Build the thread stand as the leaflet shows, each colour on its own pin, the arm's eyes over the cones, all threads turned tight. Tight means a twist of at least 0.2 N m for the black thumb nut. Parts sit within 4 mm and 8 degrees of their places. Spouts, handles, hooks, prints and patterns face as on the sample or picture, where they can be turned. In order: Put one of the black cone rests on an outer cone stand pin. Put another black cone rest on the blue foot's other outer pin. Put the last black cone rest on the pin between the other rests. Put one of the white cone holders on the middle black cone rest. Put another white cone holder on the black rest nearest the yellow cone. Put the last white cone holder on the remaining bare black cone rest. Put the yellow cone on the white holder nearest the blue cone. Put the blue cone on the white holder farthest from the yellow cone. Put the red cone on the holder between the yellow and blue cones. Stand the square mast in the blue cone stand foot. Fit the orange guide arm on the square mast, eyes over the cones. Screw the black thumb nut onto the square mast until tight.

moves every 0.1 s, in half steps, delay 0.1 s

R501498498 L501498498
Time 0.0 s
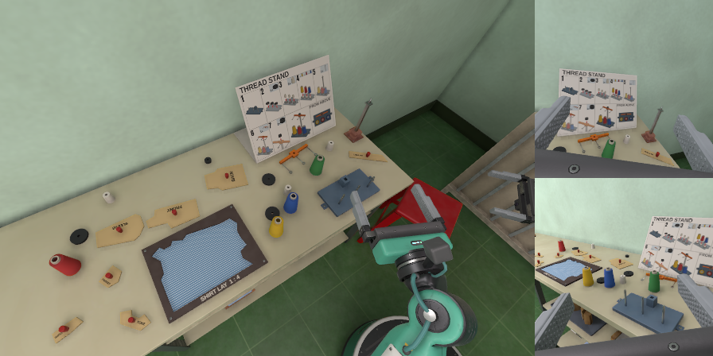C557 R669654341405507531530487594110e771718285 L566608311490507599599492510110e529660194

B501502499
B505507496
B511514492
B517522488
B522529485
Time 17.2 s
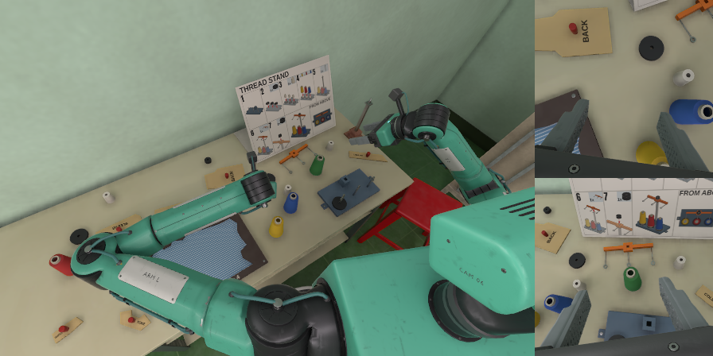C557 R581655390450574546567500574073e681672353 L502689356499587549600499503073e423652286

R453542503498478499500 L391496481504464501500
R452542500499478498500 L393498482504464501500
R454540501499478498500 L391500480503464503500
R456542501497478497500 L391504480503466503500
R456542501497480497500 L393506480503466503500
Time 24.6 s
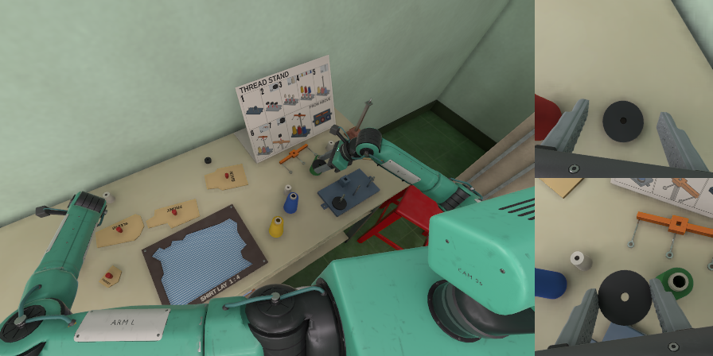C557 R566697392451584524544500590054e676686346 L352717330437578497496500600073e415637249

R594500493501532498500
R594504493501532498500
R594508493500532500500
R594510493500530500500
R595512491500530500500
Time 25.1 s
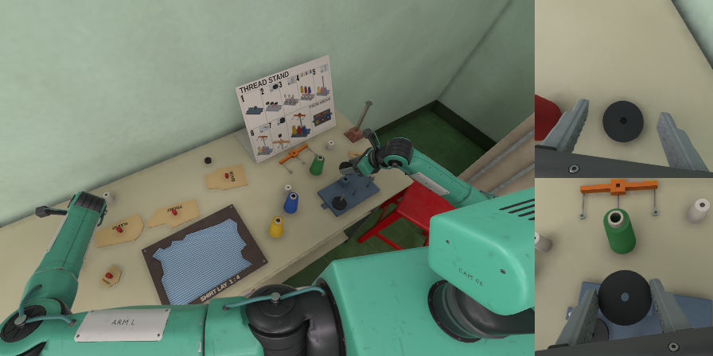C557 R589698390460584537567500574054e692685336 L352717330437578497496500600073e415637250

R593514491500530500500
R591516490500526500500
R584518492500520500500
R565514493500512500500
R544510494501506498500
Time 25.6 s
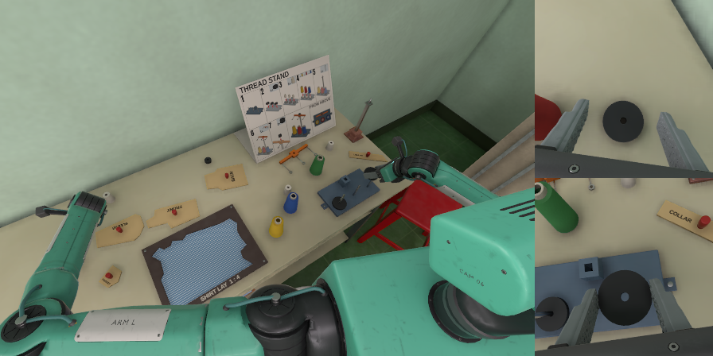C557 R615703388470584546584500554054e712678319 L352717330437578497496500600073e415638250

R522504496
hold
hold
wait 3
R502500499
R502502499
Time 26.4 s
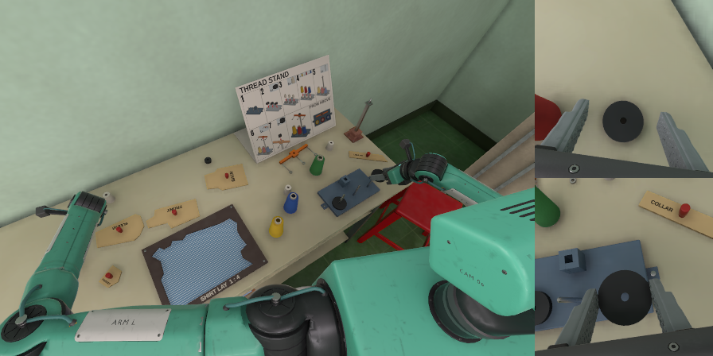C557 R619704388472584546585499553054e714677317 L352717330437578497496500600073e415638250

hold
hold
hold
R493502504 L500504500
R487508509 L499512502
R489514507 L499522504
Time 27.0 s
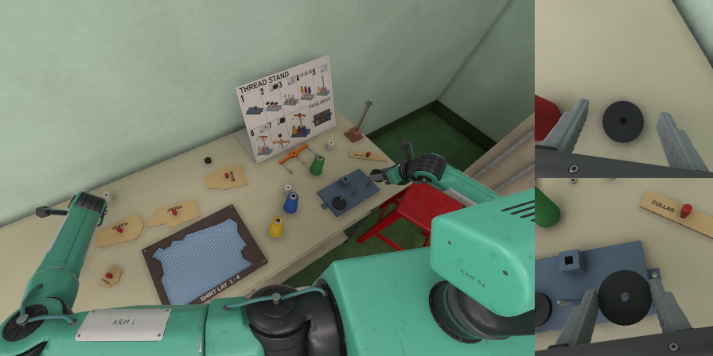C557 R618705388472584546585500553054e713678318 L351718330437578497496500600073e415638250

R498518501 L499528504
R502518499 L499530502502500501500
R503520497 L498530499
R503530497 L498528499
R502542499 L500522500
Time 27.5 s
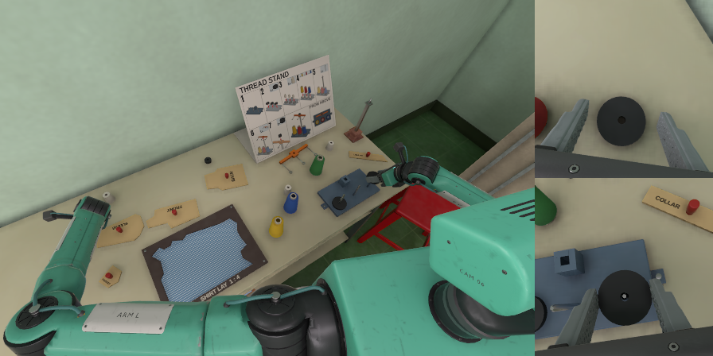C557 R617710389472584546585500553054e711681317 L350727331437578498496500600073e415642253

R502554499 L501514498
R502558499 L501508498
R501548496 L501504498
R501530498
R502514499
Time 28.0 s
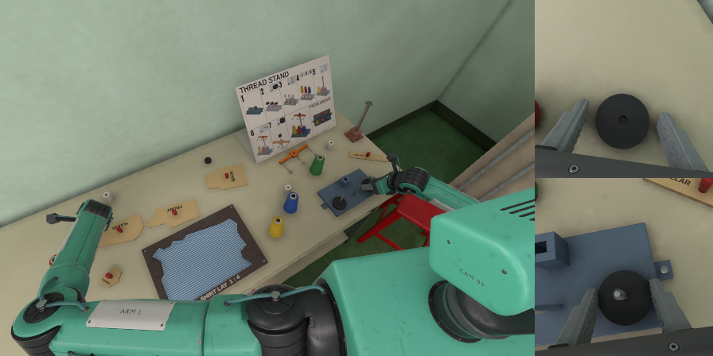C557 R617725389472584547585499553054e710685313 L350731331437578498496500600073e416644255

hold
hold
hold
R502498499500500500513 L502496499500500500472
hold
hold
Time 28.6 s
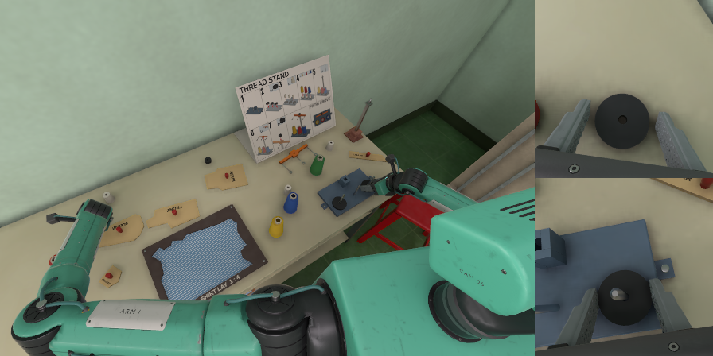C557 R617725389472584546585499553055e710686313 L350730331437578498496500600058e416644255

hold
R502492499 L502488499
R502480499 L502472499
R502462499 L518456501500504500500
R501442498 L544446507500508500500
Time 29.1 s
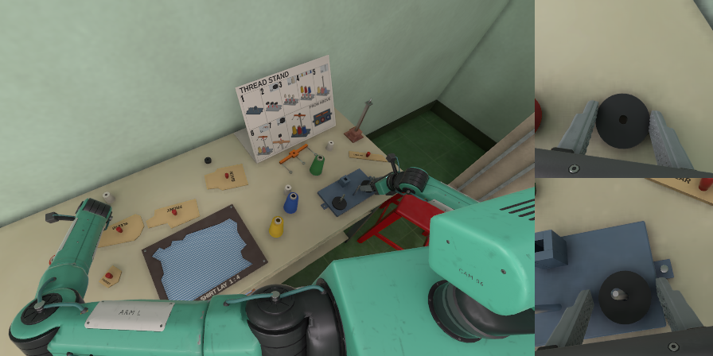C557 R617723389472584546585499553067e711685313 L350728331437578498496500600053e415643254

R504428499501502502500 L567446514500514500500
R510422503503504503500 L586454520500520500500
R521422506507510504500 L594466522500526500500
R537422509510516507500 L594474522500532500500
R548424513514518508500 L589480523500534500500
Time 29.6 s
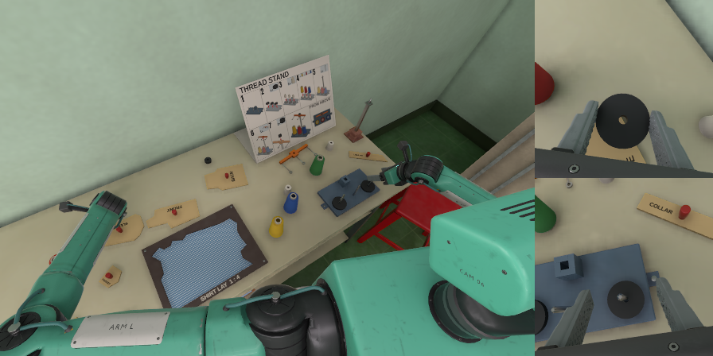C557 R619704390472582550587500549067e713679316 L369716336437577508512500599053e415635246

R556426515517520507500 L583482521501536498500
R557434513515518507500 L580484520499536498500
R552442514513516506500 L578482519500538500500
R543454511510512503500e524462484 L580482520500538500500
R532468505506508502500e517468491 L580482520500536500500
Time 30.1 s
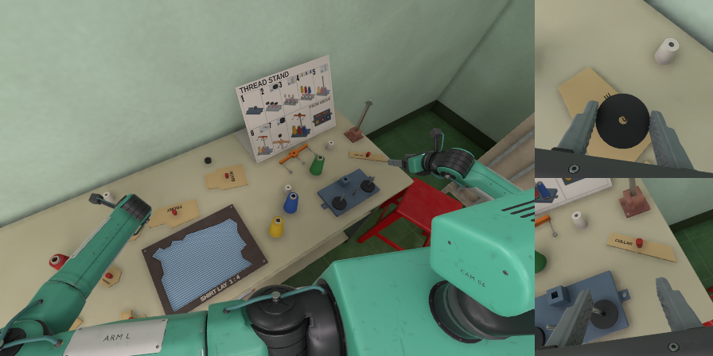C557 R634685394477572565594500533067e724666309 L394710342444577530548500588053e415630239

R520480504 L580484520501536498500
R508492500 L580484520501536498500
L580482520500536500500
L578484517500536500500
L579484516499536498500
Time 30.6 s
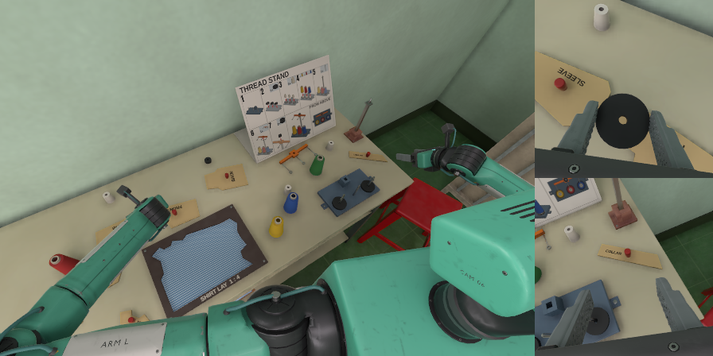C557 R637681395478571567595500531067e725663308 L414706347456577546572500569053e416628238

L581484516499536498500
L582484519500536500500
L582486519500538500500
L581488516500538500500
L583488515501536498500
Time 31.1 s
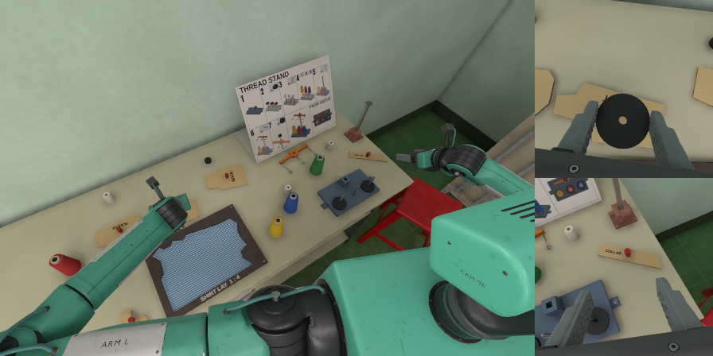C557 R637681395478571567595500531067e725663308 L436702352475578558592500540053e415629238

L583488515501536498500
L581488516500536500500
L583488515500536500500
L583488515501536498500
L583490515501536498500
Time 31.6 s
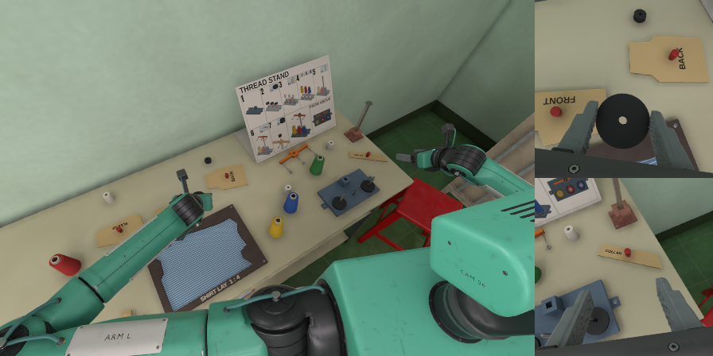C557 R637681395478571567595500531067e725663309 L458699356496578563600500507053e415633243

L584490513500538500500e499520539
L564492509500530500500
L530494505
hold
hold
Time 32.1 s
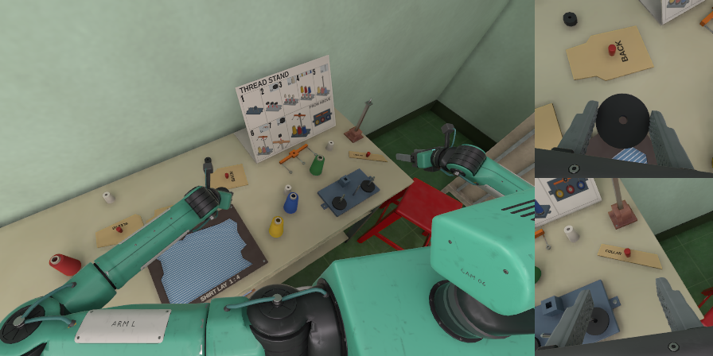C557 R637681395478571567595500531067e725663308 L476697359513578562598500480053e415637251

hold
hold
L499500498
L499500498
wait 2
L534496504500516500500
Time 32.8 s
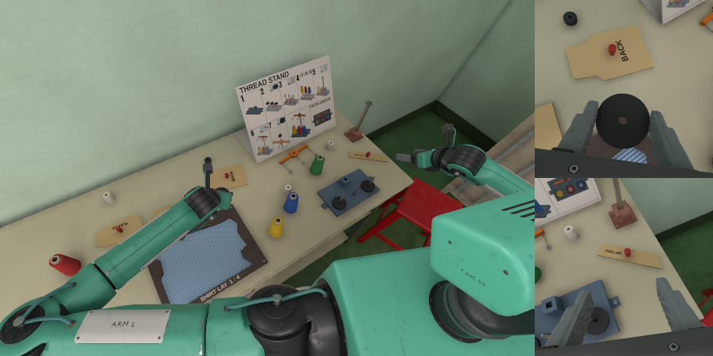C557 R637681395478571567595500531067e725663308 L476698359513577562598500480053e415637250

L570494511500532500500
L586492513500536500500
L586492513500536500500
L584492511499538498500
L583494510499538498500e511524562
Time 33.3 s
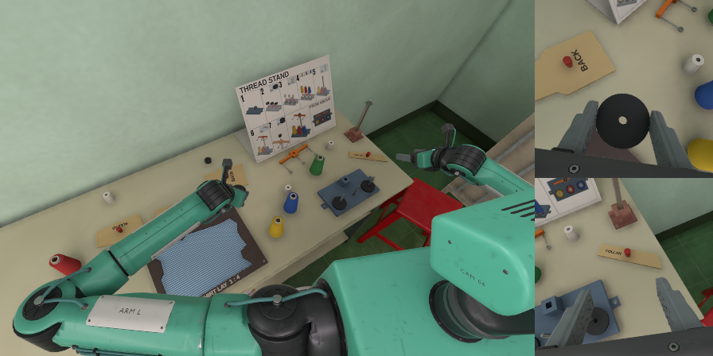C557 R637681395478571567595500531067e725663308 L492696362528578557590500456053e416643261

L581494510500536500500e512520564
L581496510500536500500
L583496510501536498500
L583496508501536498500
L581498508500536500500
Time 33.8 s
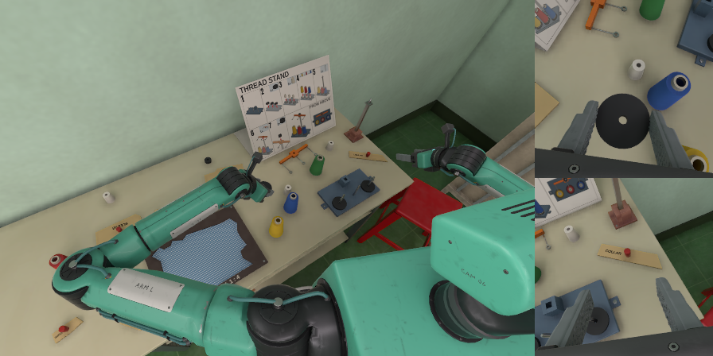C557 R637681395478571567595500531067e725663308 L515695365546578543569500428053e420650278

L581498508500536500500
L579498507500536500500e538516576
L579498507500536500500e540514575
L579500509501536498500e546516575
L579500509501536498500
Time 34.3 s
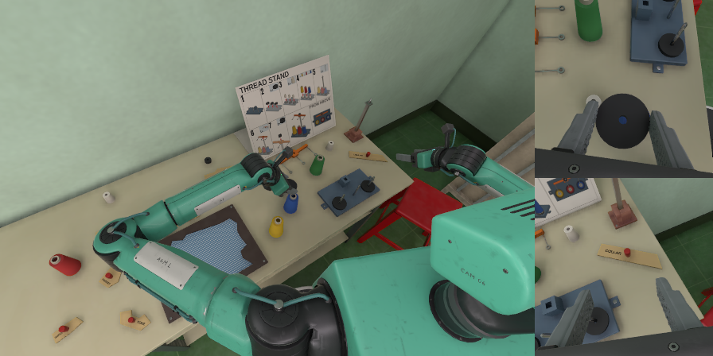C557 R637681395478571567595500531067e725663308 L537695368558578525540500408053e429656299

L577500507500536500500
L577500507500536500500
L577500507500536500500
L577500507500536500500
L575500506501536498500
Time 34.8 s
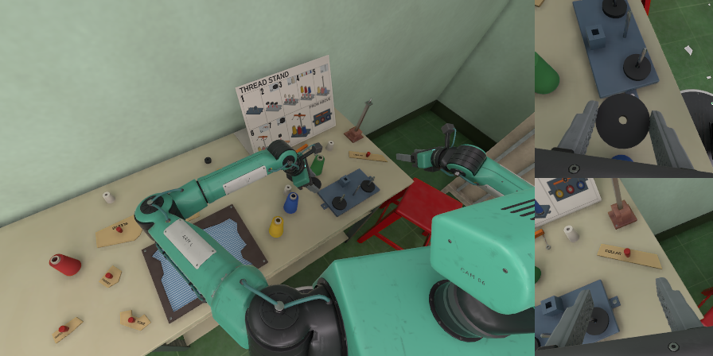C557 R637681395478571567595500531067e726663308 L559696370563578504506500400053e445660318

L575500508501536498500
L577500509500536500500
L583502508500534500500
L591504511500532500500
L595506512500528500500
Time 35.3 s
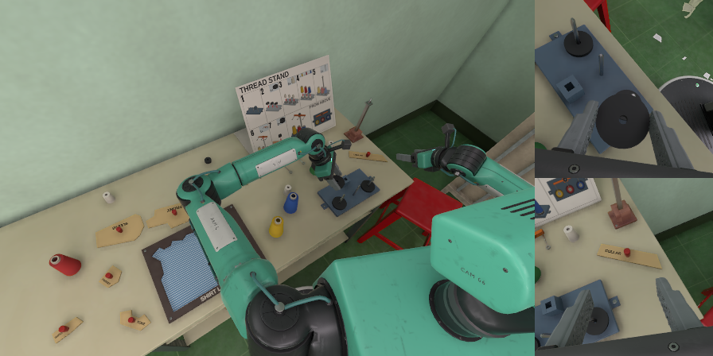C557 R638681395478571567595500531067e726663308 L581697373561578482472499404053e467662335

L590512513502522501500
L580518512502516499500
L554524508501510498500
L527526502500506500500
L509516498
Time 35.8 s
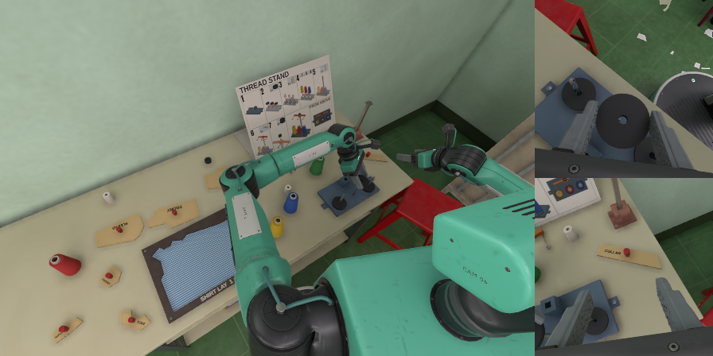C557 R638681395478571567595501531067e725663308 L604701376556578470454499411053e492664344

L501504498
hold
hold
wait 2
R497496497
R495496496 L497496497
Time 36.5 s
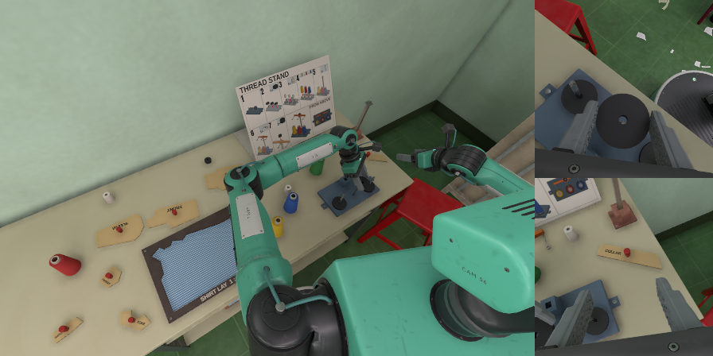C557 R638681395478571567595501531067e725663308 L605704377555578470453499412053e494665344

hold
hold
hold
L497508497
L495518496
L494522498
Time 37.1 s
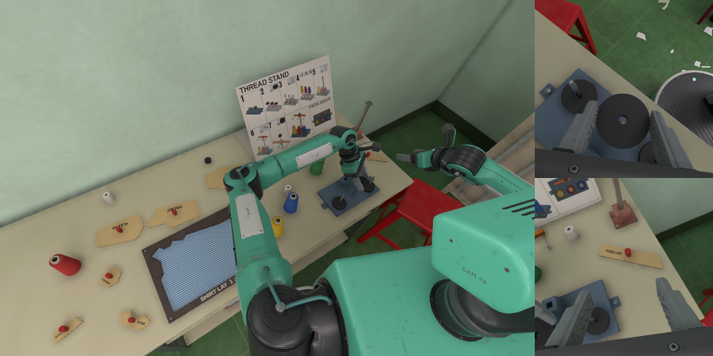C557 R637681395478571567595501531067e725663309 L605704376555578470453499412053e494665344

L496520499
L499528498
L499540498
L499554498
L499562498
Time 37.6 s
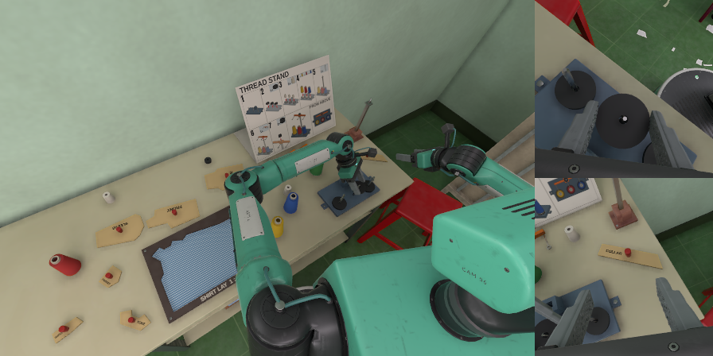C557 R637681395478571567595501531067e725663309 L604714376555578470453499412053e495671342

L499554498
L499536498
L497516495
L497504497
hold
